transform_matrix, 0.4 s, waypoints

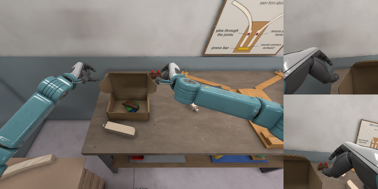R 609 -92 1003, 55 43 -72, 83 -41 38, 20, tips 16 22 125, 15 72 125, 7 42 72. L 613 230 1003, 54 -44 -72, -83 -40 -38, 21, tips 15 -22 125, 15 -72 125, 7 -43 74. Base. Head 0 48. Camera 139 0 1383, 67 0 -74, 0 -100 0
right matrix: 0.133 0.827 0.546 0.609 0.803 -0.413 0.430 -0.092 0.581 0.381 -0.719 1.003; gripper: 0.020; thumb: 0.016 0.022 0.125; index: 0.015 0.072 0.125; middle: 0.007 0.042 0.072
left matrix: 0.120 -0.833 0.539 0.613 -0.803 -0.401 -0.441 0.230 0.583 -0.381 -0.717 1.003; gripper: 0.021; thumb: 0.015 -0.022 0.125; index: 0.015 -0.072 0.125; middle: 0.007 -0.043 0.074
base: 0.000 0.000 0.000
head: 0.003 0.838

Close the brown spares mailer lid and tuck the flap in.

right matrix: -0.050 0.870 0.491 0.627 0.912 -0.161 0.378 -0.087 0.408 0.467 -0.785 1.003; thumb: 0.015 0.022 0.125; index: 0.015 0.072 0.126; middle: 0.007 0.043 0.075
left matrix: -0.074 -0.871 0.485 0.629 -0.910 -0.140 -0.390 0.225 0.408 -0.470 -0.783 1.003; index: 0.016 -0.072 0.125
